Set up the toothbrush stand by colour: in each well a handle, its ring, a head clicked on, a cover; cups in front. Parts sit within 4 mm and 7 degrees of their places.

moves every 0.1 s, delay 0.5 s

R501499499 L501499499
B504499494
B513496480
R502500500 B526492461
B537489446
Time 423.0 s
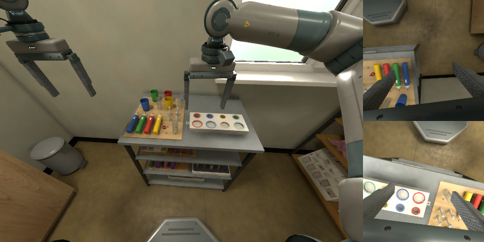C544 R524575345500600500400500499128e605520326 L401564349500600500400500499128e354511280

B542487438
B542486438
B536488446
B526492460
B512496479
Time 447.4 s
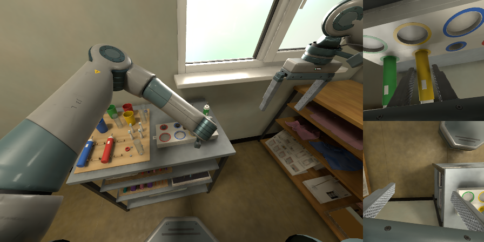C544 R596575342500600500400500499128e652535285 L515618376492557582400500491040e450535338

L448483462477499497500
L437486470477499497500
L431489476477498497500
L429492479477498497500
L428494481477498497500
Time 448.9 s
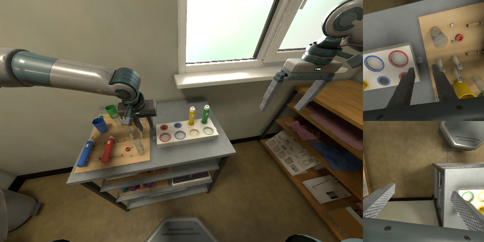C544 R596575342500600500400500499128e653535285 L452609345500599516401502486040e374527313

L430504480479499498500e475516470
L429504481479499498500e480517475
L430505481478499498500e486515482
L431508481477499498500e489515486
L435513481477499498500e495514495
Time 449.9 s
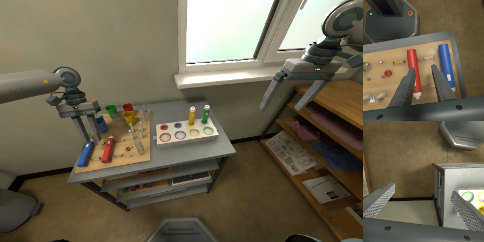C544 R596575342500600500400500499128e653535285 L397613330509590458402501482037e348541286

L500502499
hold
hold
hold
hold
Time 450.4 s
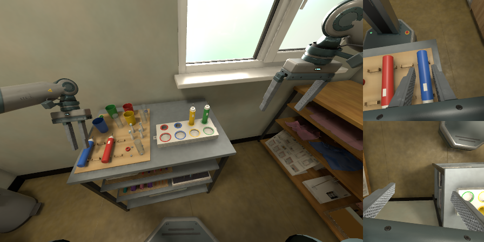C544 R596575342500600500400500499128e653535285 L386621327511582444402500481037e349546288

L501499499
L502499499
hold
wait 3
L499510501
L499520502
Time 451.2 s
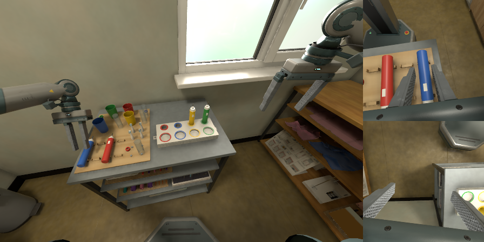C544 R596575342500600500400500499128e653535285 L387621327510582444402500481037e349546288

L499527502
L499526501
L500518500
L500510499
hold
hold
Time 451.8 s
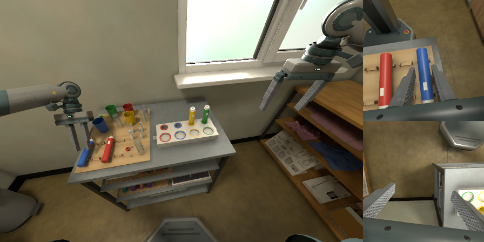C544 R596575342500600500400500499128e653535285 L386626328510582444402500481037e350548290

hold
L500499499500500500463
hold
hold
hold
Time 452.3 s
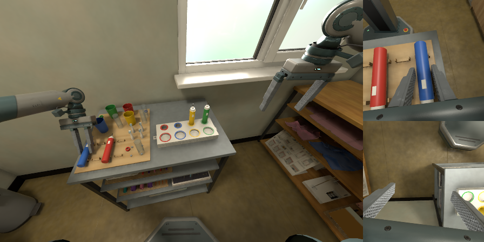C544 R596575342500600500400500499128e653535285 L386631328510582444402500481037e350550290

L501493499
L501483499501500500500e500490499
L505469502506500500500
L513458506512500502500
L525455512518501503500
L538458516522501503500
L550465520523501503500
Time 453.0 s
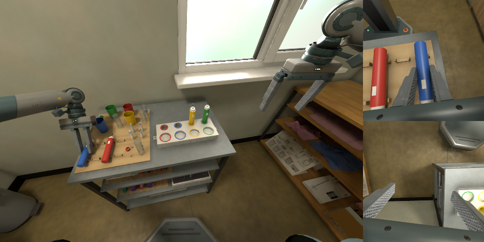C544 R596575342500600500400500499128e653535285 L387630328510582444402500481029e350549290

L557471523523501502500e509481510
L562476524522501502500e514478517
L564480525521501502500
L565483525521501502500
L565485525521501502500
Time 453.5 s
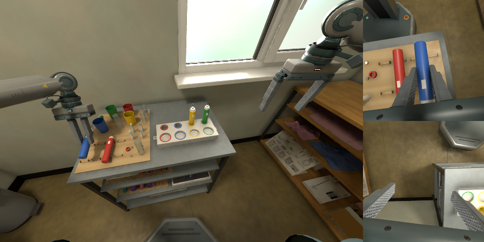C544 R596575342500600500400500499128e653535285 L400613334506595468402500483029e348541285

L565485525521502502500e531480534
L565485525521502502500e535479536
L566484524521502502500e541478538
L566484524521501502500e545480539
L565484524521501502500e550480539
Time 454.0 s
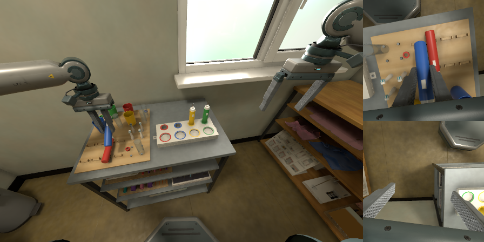C544 R596575342500600500400500499128e653535285 L423606344502600495401501484029e355533294

L565483525521501502500e554480538
L565483525521501502500e559481537
L565484524521502502500e563483535
L565486524522502503500
L563490523523502503500
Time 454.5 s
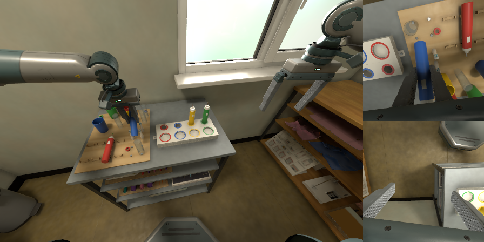C544 R596575342500600500400500499128e653535285 L450600354498597525401501487029e372524310

L559497523524502503500
L553506521524502503500
L544517518524501503500
L533529514524501503500
L522535509520501502500
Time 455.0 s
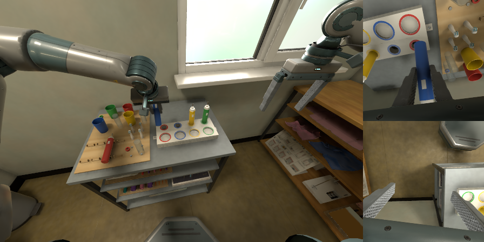C544 R596575342500600500400500499128e653535285 L479594366494583555401501489029e398516324

L511534504514502501500
L503526501508501500500
hold
hold
hold
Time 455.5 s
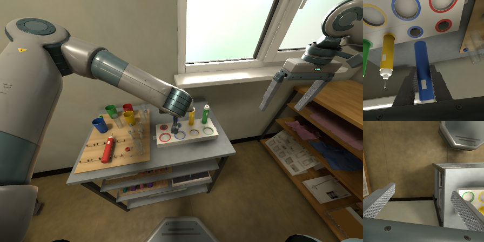C544 R596575342500600500400500499128e652535285 L495602372492563577400500490029e424524335

hold
hold
hold
L498499499
L497499499
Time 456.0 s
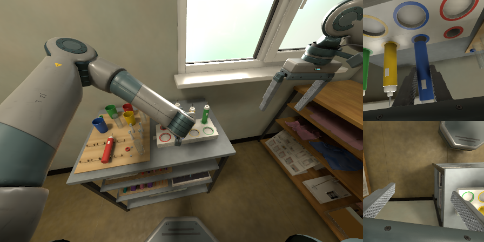C544 R596575342500600500400500499128e653535285 L496609373493557582400500491029e428530337

hold
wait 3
L499504498
L499509498
L499515498
L499518498
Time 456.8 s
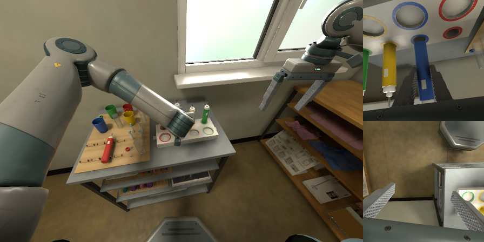C544 R596575342500600500400500499128e653535285 L495609373493557582400500491029e427530337

L499518498
L499517498
hold
L499505499
hold
hold
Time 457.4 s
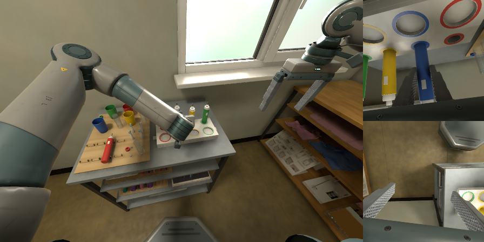C544 R596575342500600500400500499128e653535285 L495615373493557582400500491029e429535338

hold
L500499499500500500511
hold
hold
hold
L499498497
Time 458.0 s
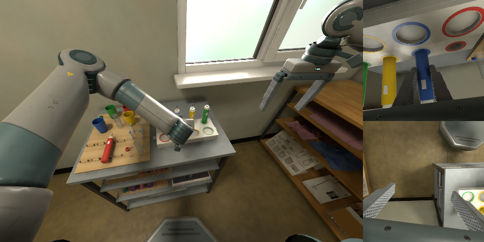C544 R596575342500600500400500499128e653535285 L495618373493557582400500491029e429537338

L499495488
L499490478498500500500
L495488468492500499500
L488487464485499498500
L478489465479499497500
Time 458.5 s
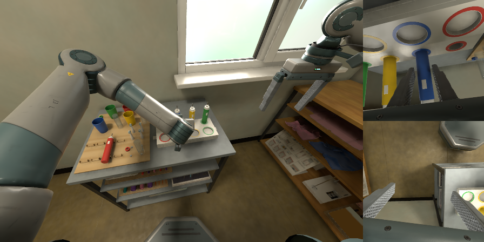C544 R596575342500600500400500499128e653535285 L495618373493557582400500491040e429537338

L469491468476498497500e449477485
L461493472475498497500
L457494475476498496500
L453495478476499496500
L450496480476499496500
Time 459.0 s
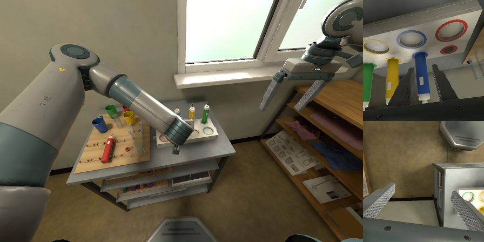C544 R596575342500600500400500499128e652535285 L492614361494568573400501491040e424532337

L448495482476499496500
L447496482475498497500
L446496483475498497500e442502464
L446496483476498497500
L445496483476499496500
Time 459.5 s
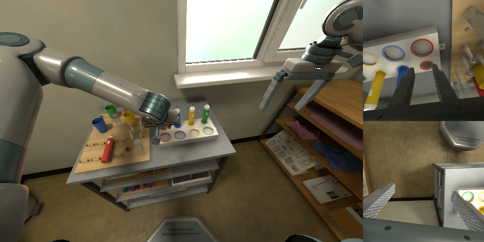C544 R596575342500600500400500499128e653535285 L475611351496589546401502489040e397526327

L445498482476499496500
L445499483476499496500
L446500483476499497497
L446502484476499497497e478514480
L447504483476499497500e483513484
